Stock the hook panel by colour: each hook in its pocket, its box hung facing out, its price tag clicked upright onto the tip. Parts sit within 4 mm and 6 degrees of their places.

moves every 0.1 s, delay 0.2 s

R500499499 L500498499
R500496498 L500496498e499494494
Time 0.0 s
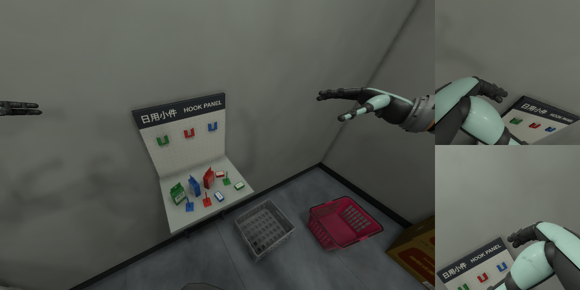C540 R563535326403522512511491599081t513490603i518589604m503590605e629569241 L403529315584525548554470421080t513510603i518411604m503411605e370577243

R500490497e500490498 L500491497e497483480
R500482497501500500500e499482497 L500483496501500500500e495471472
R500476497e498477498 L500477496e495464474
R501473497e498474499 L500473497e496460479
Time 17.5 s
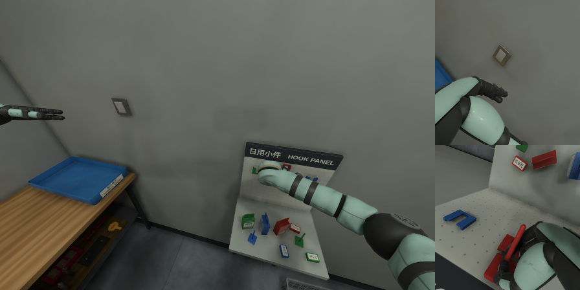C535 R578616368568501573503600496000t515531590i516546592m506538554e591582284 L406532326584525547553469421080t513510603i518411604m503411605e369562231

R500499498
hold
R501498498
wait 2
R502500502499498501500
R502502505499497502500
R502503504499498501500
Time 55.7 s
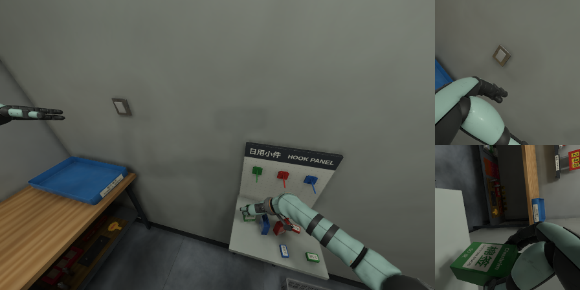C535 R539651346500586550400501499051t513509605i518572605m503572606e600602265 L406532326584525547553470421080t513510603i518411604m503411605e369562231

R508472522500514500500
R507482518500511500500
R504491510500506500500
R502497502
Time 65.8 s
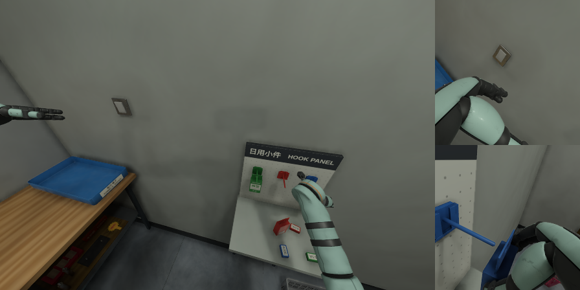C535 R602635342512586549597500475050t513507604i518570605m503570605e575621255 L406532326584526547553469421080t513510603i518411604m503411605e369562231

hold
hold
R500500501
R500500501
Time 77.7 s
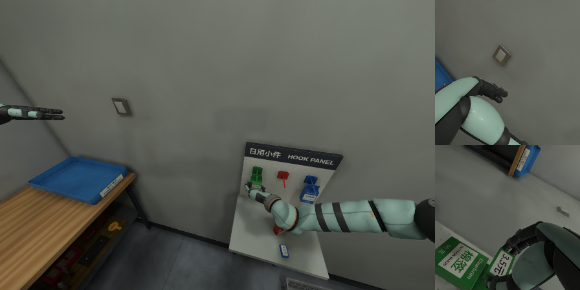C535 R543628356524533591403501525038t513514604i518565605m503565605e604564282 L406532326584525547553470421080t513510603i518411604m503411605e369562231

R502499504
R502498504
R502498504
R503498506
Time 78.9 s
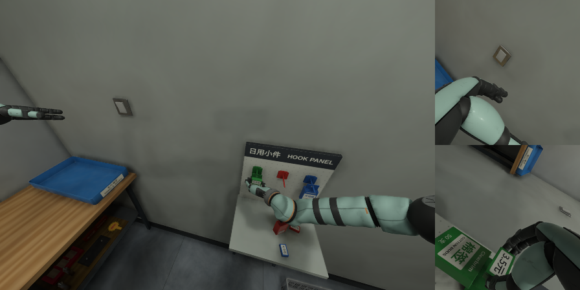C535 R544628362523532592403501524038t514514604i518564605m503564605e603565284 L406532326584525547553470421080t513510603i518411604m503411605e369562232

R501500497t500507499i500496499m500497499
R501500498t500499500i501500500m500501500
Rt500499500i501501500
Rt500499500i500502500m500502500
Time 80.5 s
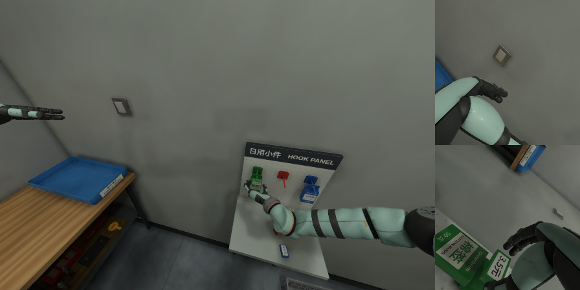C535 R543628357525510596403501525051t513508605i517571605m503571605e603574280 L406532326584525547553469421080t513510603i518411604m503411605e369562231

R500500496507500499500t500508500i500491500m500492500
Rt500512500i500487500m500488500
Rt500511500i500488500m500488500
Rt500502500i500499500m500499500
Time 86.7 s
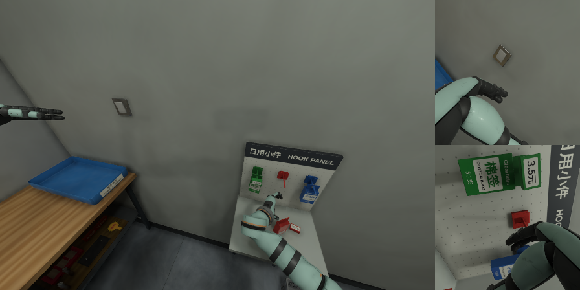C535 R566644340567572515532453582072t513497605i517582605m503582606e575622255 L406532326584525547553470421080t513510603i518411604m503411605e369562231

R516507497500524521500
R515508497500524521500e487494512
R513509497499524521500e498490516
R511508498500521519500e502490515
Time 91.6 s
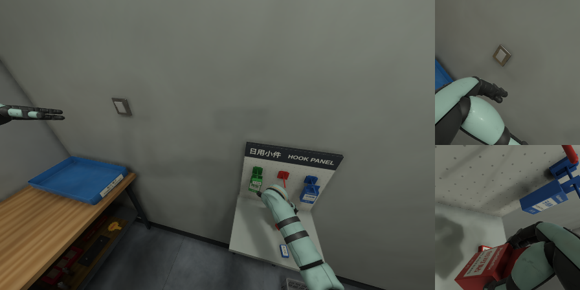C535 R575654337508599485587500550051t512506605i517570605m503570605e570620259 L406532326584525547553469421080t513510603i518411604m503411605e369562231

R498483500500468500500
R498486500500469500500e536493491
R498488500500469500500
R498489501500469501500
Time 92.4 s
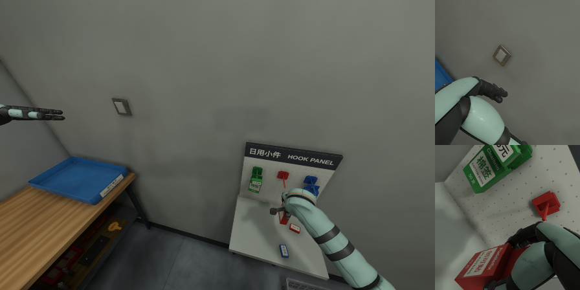C535 R572642338518598499508500600051t512506605i517570605m503570605e598614252 L406532326584525547553470421080t513510603i518411604m503411605e369562231

R500491503500469501500
R500492503500470501500
R501492504500471501500
R502493505500472501500
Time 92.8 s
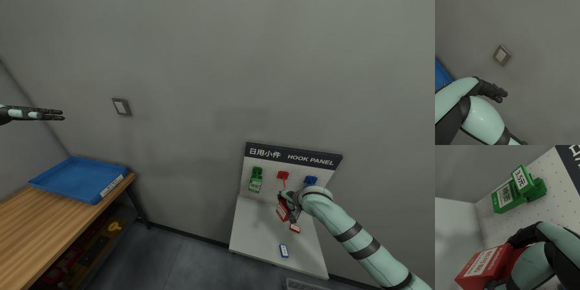C535 R571639339517598506467500594051t512506605i517570605m503570605e606608252 L406532326584525547553470421080t513510603i518411604m503411605e369562231

R502493506500474501500
R501493507500474501500
R502494507500473500500
R503495509500473500500
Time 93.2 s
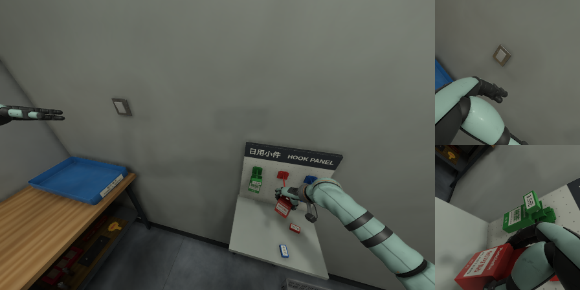C535 R571636343512599513427500568051t512506605i517570605m503570605e612599256 L406532326584525547553470421080t513510603i518411604m503411605e369562231

R503495511500473500500
R503496513500476500500
R503497513501481500500
R502497507501489500500
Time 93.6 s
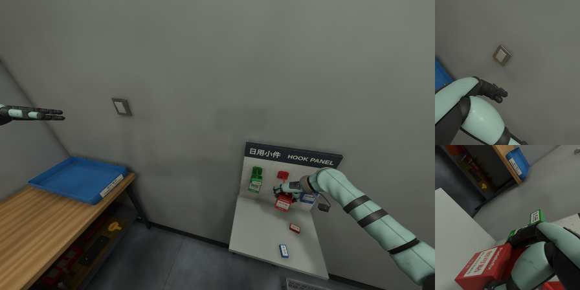C535 R572635348506599516406500535051t512506605i517570605m503570605e608594265 L406532326584525547553470421080t513510603i518411604m503411605e369562231

R501498501500496500500
hold
hold
hold
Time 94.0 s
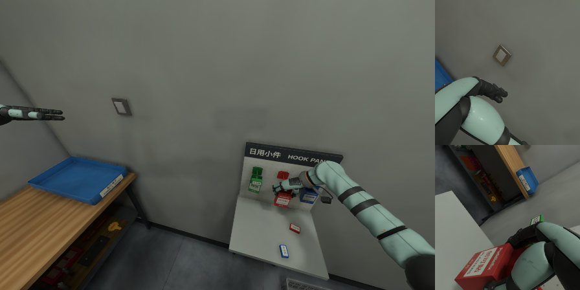C535 R572635350504598517403500525051t512506605i517570605m503570605e606592268 L406532326584525547553469421080t513510603i518411604m503411605e369562231

hold
R502498505
R503498511501501500500
R504498515
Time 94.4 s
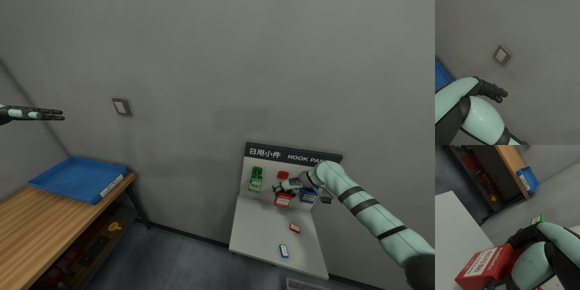C535 R573635351504599517403500525051t512506605i517570605m503570605e605592269 L406532326584525547553470421080t513510603i518411604m503411605e369562231

R505498517
R506498518
R505499517
R504499511
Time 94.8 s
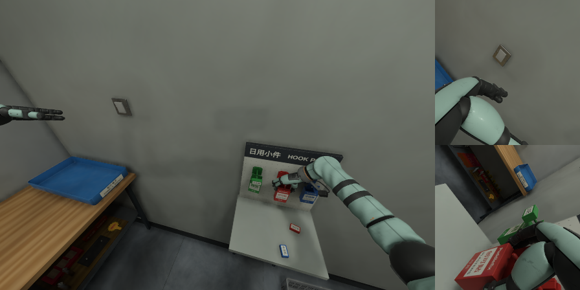C535 R575635359504598517403499526051t512506605i517570605m503570605e600589276 L406532326584525547553469421080t513510603i518411604m503411605e369562231

R503500505
R502499502
hold
hold
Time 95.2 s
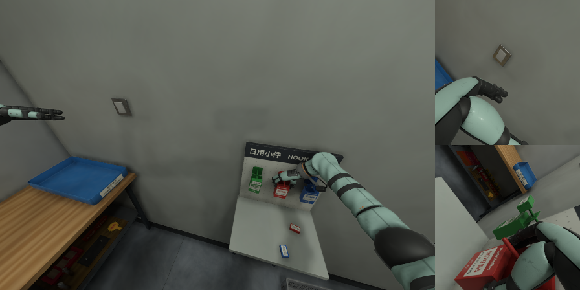C535 R576635362504598517403500526051t512506605i517570605m503570605e596586279 L406532326584525547553469421080t513510603i518411604m503411605e369562231

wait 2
Rt500501500i500499500
Rt500499500i500501500m500501500
Rt500498500i500502500m500502500
Rt500498500i500503500m500503500
R501499498t500497500i500503500m500503500
Rt500498500i500504500m500504500
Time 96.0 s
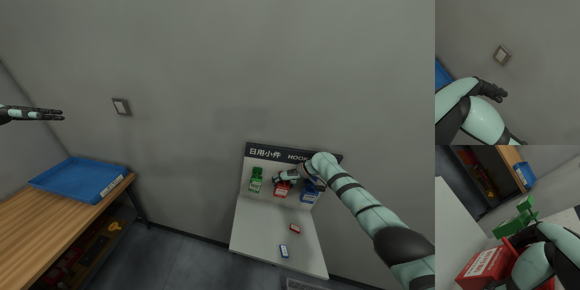C535 R576635362504598518403500526054t512505605i518572605m503572605e596586279 L406532326584525547553469421080t513510603i518411604m503411605e369562231

hold
R500498497t500498500i500504500m500504500
R498498488t500496500i500504500m500504500
R496499478t501502500i500497500m500497500
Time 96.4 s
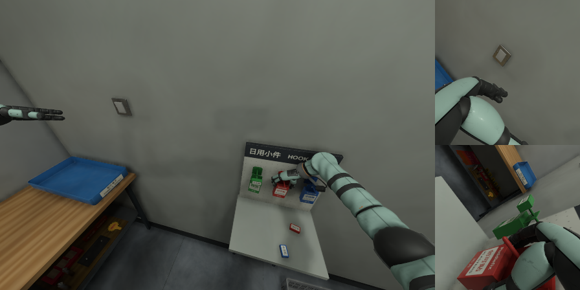C535 R576635362504598518403500526059t512503605i518575605m503575605e596586279 L406532326584525547553469421080t513510603i518411604m503411605e369562231

R495501471t501508500i500494500m500494500
R494506467501499500500t500505500i500499500m500496500
R495516462502497500500t500503500i500498500
R497526458503496500500i500498500m500498500
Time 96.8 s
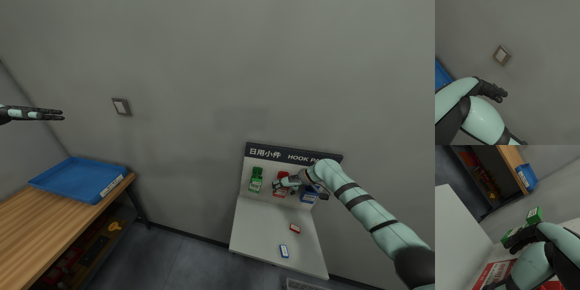C535 R573636351505598519403500525053t513507605i518573605m503573605e605593268 L406532325584525547553470421080t513510603i518411604m503411605e369562231

R499532457503496500500t500503500i500496500m500495500
R500534458503496500500i500495500
R501536459504495500500t500503500i500496500m500496500
R501537461505495500500t500499500i501500500m500499500
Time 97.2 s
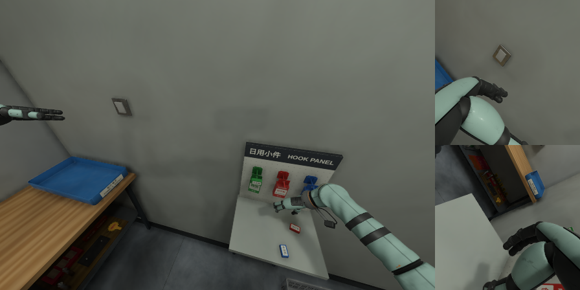C535 R572650333505597524402500520049t513508605i518570605m503569606e611604250 L406532326584525547553469421080t513510603i518411604m503411605e369562231

R501538463505495499500t500503500i500498500m500498500
R501537467504495499500t500501500m500499500
R501532476504496499500t500502500
R500524486503497500500t500503500i500497500m500499500
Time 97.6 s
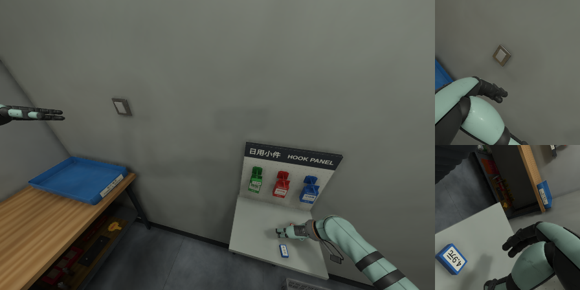C535 R572667317503595532401500512045t513510605i518568605m503567606e610612234 L406532326584525547553470421080t513510603i518411604m503411605e369562231

R500512494501498500500t500501500i500499500m500500499
R501503498i500501500
Ri500501500m500501500
hold
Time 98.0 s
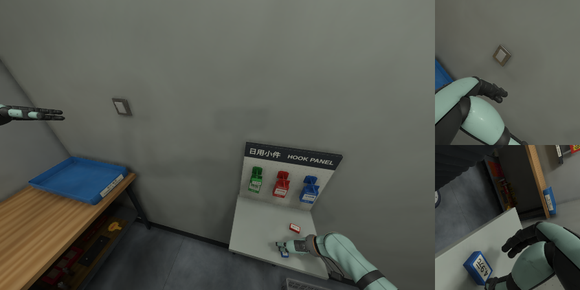C535 R572674313503594534400500509042t513512605i518566605m503567605e608615230 L406532326584525547553470421080t513510603i518411604m503411605e369562231

hold
hold
R500498500
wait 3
R501508501
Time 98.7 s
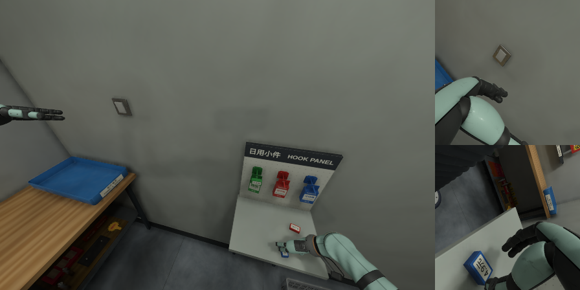C535 R572674313503594534400500509043t513511605i518567605m503568605e608615231 L406532326584525547553470421080t513510603i518411604m503411605e369562231

R501516502t500503500i500497500m500497500
R501516502t500505500i500495500m500495500
R501513501i500495500m500495500
R501511501i500498500m500499500
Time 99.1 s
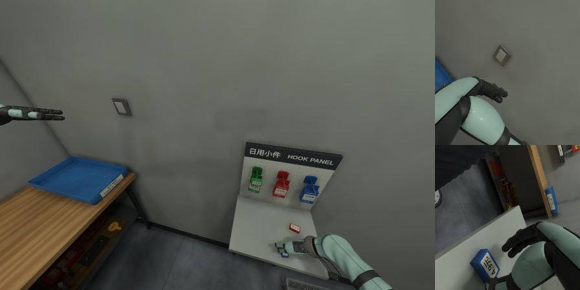C535 R572679314503594534400500509039t513513605i518565605m503565605e605616232 L406532326584525547553470421080t513510603i518411604m503411605e369562231

R500510501t500507498i500495499m500498499
R500506500t500502500i500498500m500499500
Ri500499500
Rt500498500i500502500
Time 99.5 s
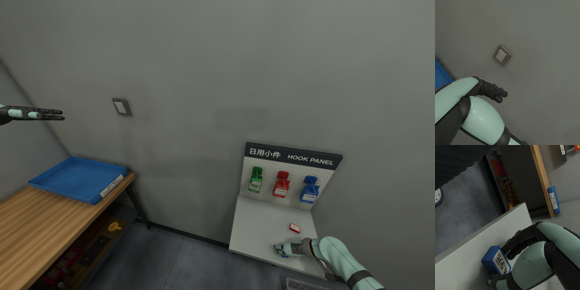C535 R573684315503594534400500509031t513518604i518561605m504563605e604618233 L406532326584525547553470421080t513510603i518411604m503411605e369562231

Rt500502500i500498500m500498500
Rt500505500i500495500m500495500
Ri500496500m500495500
Rt500504500i500495500m500495500
Rt500499500i500500499m500495500
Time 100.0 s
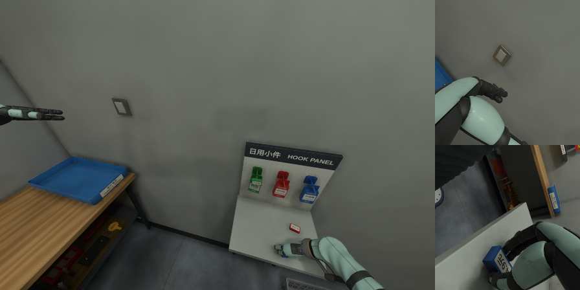C535 R572684315503594534400500509025t513521605i518558605m504559605e603618233 L406532326584525547553470421080t513510603i518411604m503411605e369562231

Rt500504499i500497499m500499499
Rt501509498i500495499m500499499
Rt501514497i500493499m500499499
Rt501512497
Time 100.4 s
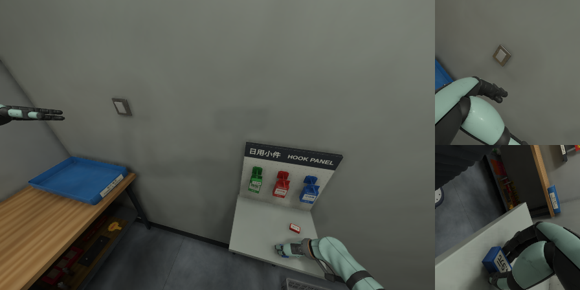C535 R572684315503594534400500509024t513521605i518557605m503557605e603618233 L406532326584525547553470421080t513510603i518411604m503411605e369562231

Ri500492498m500496499
hold
hold
R501488500i499492498
R502476500501499499500
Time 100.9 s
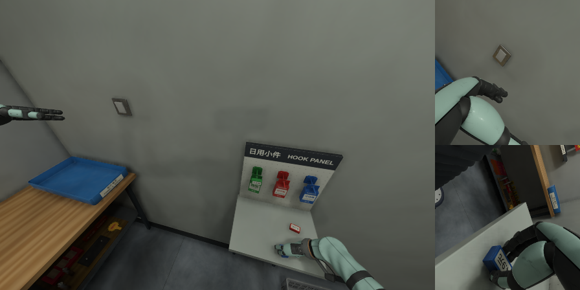C535 R572684315503594534400500509022t513522604i518557605m503558605e603618233 L406532326584525547553470421080t513510603i518411604m503411605e369562231

R505469502504496494500
R509465505508492489500e514489498
R513464508511487485500e514488500
R516465511514484481500
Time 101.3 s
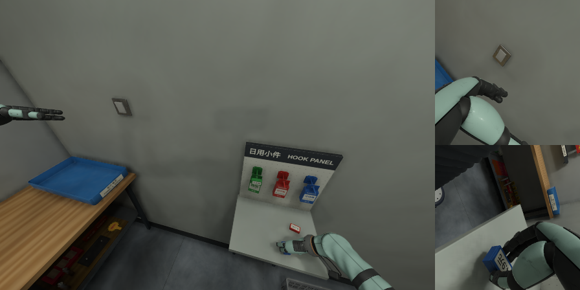C535 R574673316507592539400506505022t513522604i518557605m503557605e609614231 L406532326584525547553470421080t513510603i518411604m503411605e369562231

R517467512515483479500
R518469512515483478500
R518471512516483478500
R518473512516483478500
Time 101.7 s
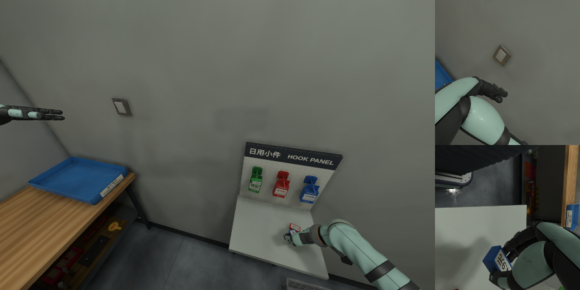C535 R581658321521577560408536486022t513522604i518557605m503557605e615607232 L406532326584525547553470421080t513510603i518411604m503411605e369562231

R517474511515483478500
R517475511515483478500
R517476512515483479500
R518477512515483478500
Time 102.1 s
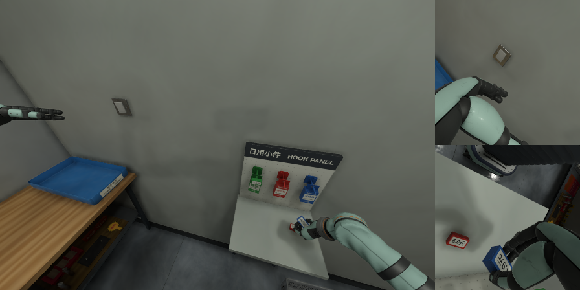C535 R589646327524552582431569476022t513522604i517557605m503557605e620602232 L406532326584525547553470421080t513510603i518411604m503411605e369562231

R517478512516483478500e505494493
R517480512516483479500e505495493
R516482513516483479500
R515484513515484479500
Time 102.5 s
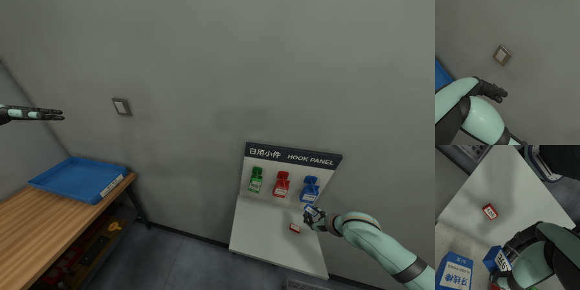C535 R596635334512524596465592482022t513522604i517557605m503557605e623598229 L406532326584525547553470421080t513510603i518411604m503411605e369562231

R512488511513487482500
R508494509510490486500
R504497505505494492500
hold
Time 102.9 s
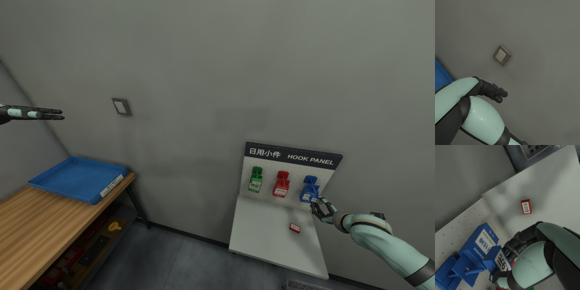C535 R601629339494502600495600497022t513522604i517557605m503557605e625596228 L406532326584525547553470421080t513510603i518411604m503411605e369562231

hold
hold
hold
R501499503
R502499506501501500500
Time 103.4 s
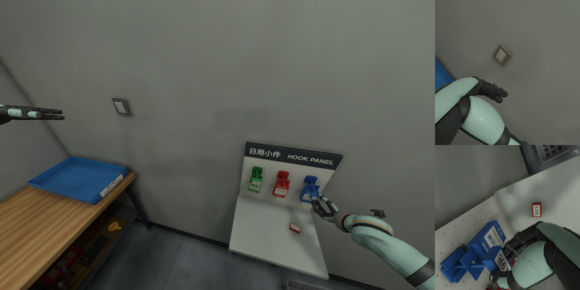C535 R601628340490500600500600500022t513522604i517557605m503557605e625595228 L406532326584525547553470421080t513510603i518411604m503411605e369562231

R502499507
R501499505
R501499504
R502499504
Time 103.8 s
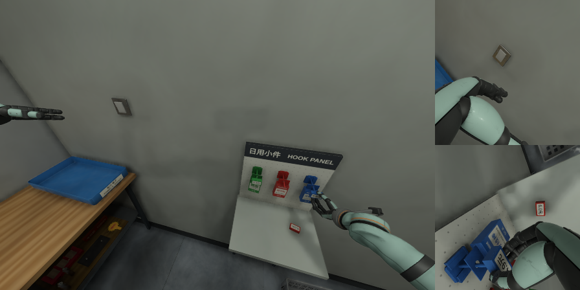C535 R602628343491499600500600501022t513522604i517557605m503557605e624596230 L406532326584525547553470421080t513510603i518411604m503411605e369562231

R502499503
R501499502t500510498
hold
hold
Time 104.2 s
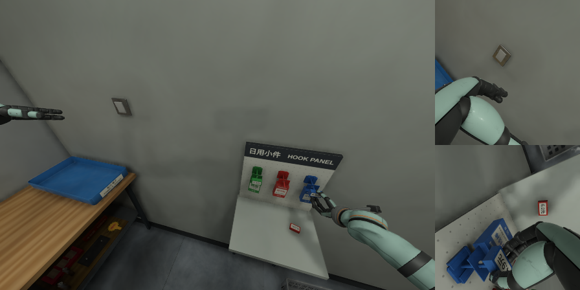C535 R602628345491499600500600501022t513522604i517557605m503557605e624596232 L406532326584525547553470421080t513510603i518411604m503411605e369562231

hold
Rt500506499i500496499m500498500
Rt501500500i500501500m500500501
Rt500499500m500501500
Rt500498500i500502500m500502500
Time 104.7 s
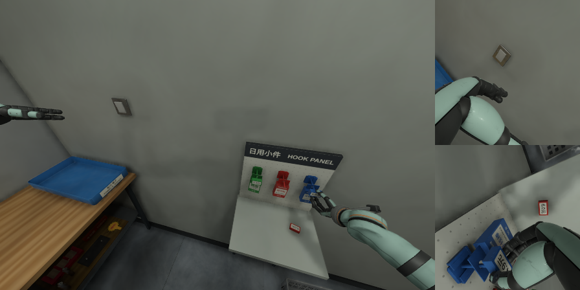C535 R602628345491499600500600501023t512521605i518556605m503557605e624596232 L406532326584525547553470421080t513510603i518411604m503411605e369562231

Rt500498500i500502500m500503499
Rt500497500i500503500m500503500
Rt500497500i500503500
Rm500502500
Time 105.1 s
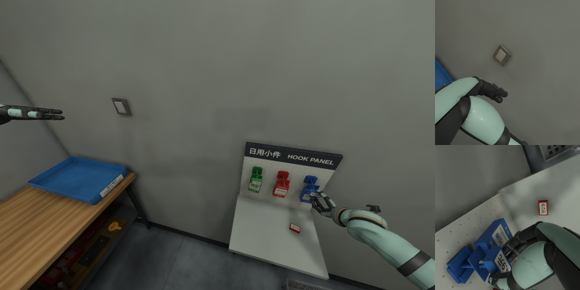C535 R602628345491499600500600501027t513519605i518559605m503559606e624596232 L406532326584525547553470421080t513510603i518411604m503411605e369562231

hold
hold
R499499498500503500500
R498499496500508500500
R496499493500513500500
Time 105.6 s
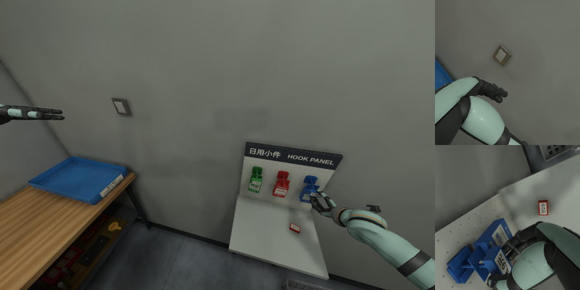C535 R602628345492499600500600501033t512517605i518562605m503562605e623596232 L406532326584525547553470421080t513510603i518411604m503411605e369562231

R495498492501518500500e477530496
R496498492501518500500e475530497
R497498493501515500500
R498499495501510500500t500507500i500494500m500494500
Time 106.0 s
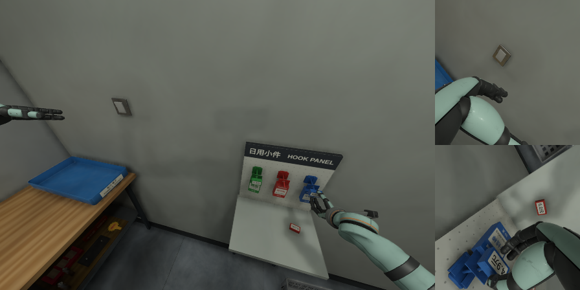C535 R601629342513499599500600501033t512517605i518562605m503562605e615608231 L406532326584525547553470421080t513510603i518411604m503411605e369562231

Rt500513500i500489500m500489500
Ri500488500m500488500
Rt500504499i500498499m500499499
Rt501509497i500494498m500497498
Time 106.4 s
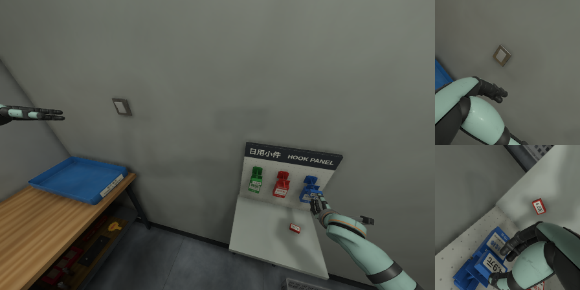C535 R601628340525498597501600502019t512524605i518555606m503556606e612611231 L406532326584525547553470421080t513510603i518411604m503411605e369562231

Rt500501500i500499500m500499500
Rt501506499i500494500m500495500
Rt501509497i500493498m500495499
Rt501514495i499490496m500494498
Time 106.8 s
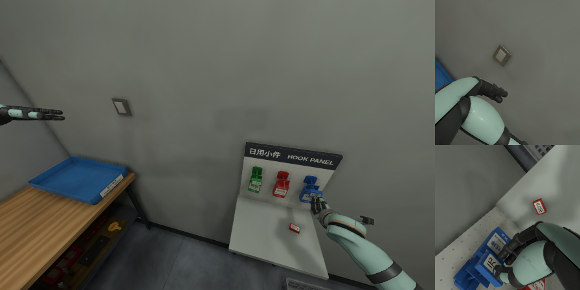C535 R601628340525498597501600502007t513531603i518550604m503552604e612611231 L406532326584525547553470421080t513510603i518411604m503411605e369562231

Rt499497501i500501500m500501500
R501499501t500496502i500502501m500502501
R502499505t500493503i501503502m500502502
R503499507t501500500i500501500m500500501
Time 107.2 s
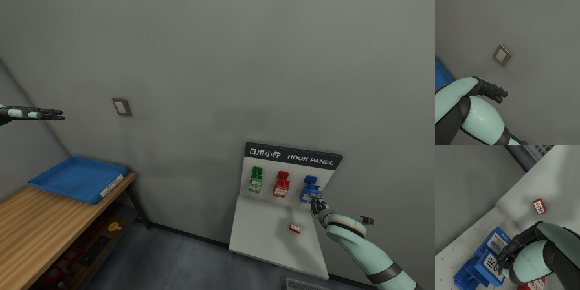C535 R601628340525498597501600502000t513535603i517546604m503548604e612611231 L406532326584525547553470421080t513510603i518411604m503411605e369562231

R502498507t500498501i500501501
R501499505i500501500
Rt499498501
Rt499498500
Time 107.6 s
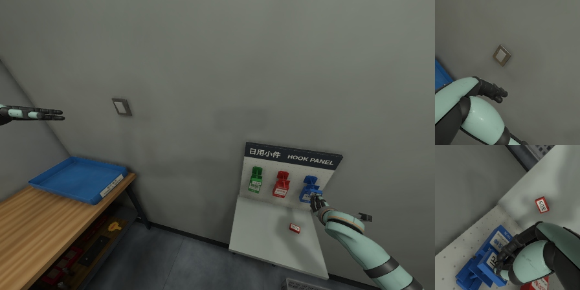C535 R602628343525498597501600502004t513531604i518547605m503548605e612611233 L406532326584525547553470421080t513510603i518411604m503411605e369562232

Ri500502501
hold
R502499505
R503499508
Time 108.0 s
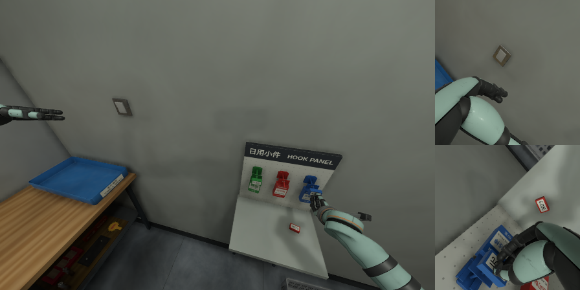C535 R602628343525498597501600502004t513531604i518548605m503548605e612611234 L406532326584525547553470421080t513510603i518411604m503411605e369562232

R503498511t499498501i500503501
R504498514m500501501
R504499515i500504501
hold
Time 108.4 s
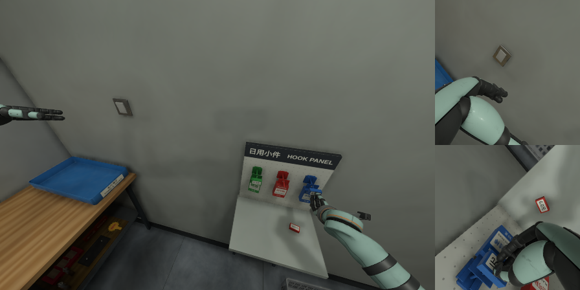C535 R602628345525498597501600502005t513530604i518547605m503548605e612611236 L406532326584525547553470421080t513510603i518411604m503411605e369562233

R504500513
R503500509
R502500506m500501501
R501500503
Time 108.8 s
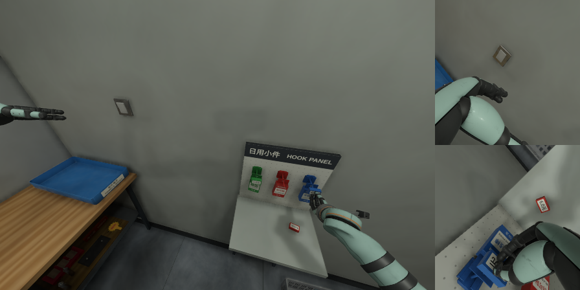C535 R602628345525498597501600502004t513531604i518548605m503548605e612611237 L406532327584525547553470421080t513510603i518411604m503411605e370562234

R501499502t499497501i501504502
R501499502
Rm500502501
Ri500504501m500501500
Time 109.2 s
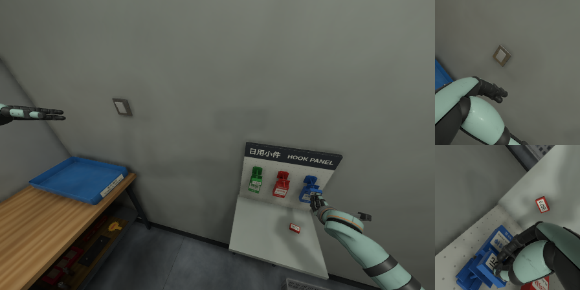C535 R602628343525498597501600502005t513530605i518548605m503548605e612611233 L406532326584525547553470421080t513510603i518411604m503411605e369562232

Rt499498500
R500500497499499500500t500496499i500508500m500504499
R496502486498499499500t500492499i500515499m500509499
R494510480492496494500t501487500i500515499m500513500e503500489
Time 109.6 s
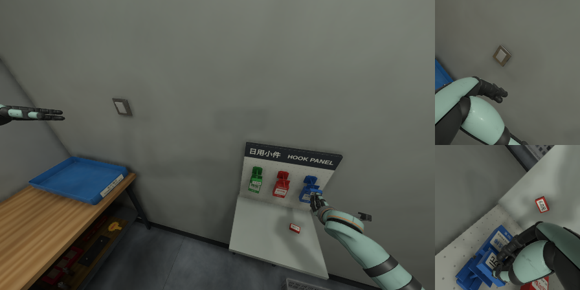C535 R602628343525498597501600502009t512528605i518550606m503550605e612610233 L406532326584525547553470421080t513510603i518411604m503411605e369562232

R494520483483492487500t501483500i500515499m500514500e505496500
R495527490477489483500t500481500i500515500m500516501e504492513
R496528496475488481500m500515500e501492521
R496528500475488481500m500510500e497494526
